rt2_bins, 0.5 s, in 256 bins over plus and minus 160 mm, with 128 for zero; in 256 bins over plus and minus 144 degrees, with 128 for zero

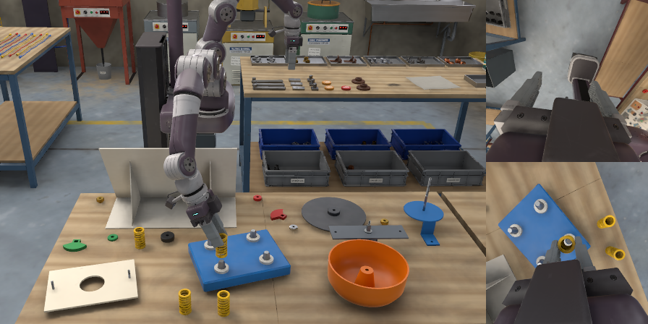R 92 -712 144, 43 -11 -90, -25 -97 0, 31. L 399 300 333, 0 0 -100, 0 -100 0, 94. Base. Camera 96 -1803 914, 5 89 -45, 100 -4 2

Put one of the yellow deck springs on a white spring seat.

0 128 128 113 128 128 128 197 128 128 128 128 128 128 0 128 128 128
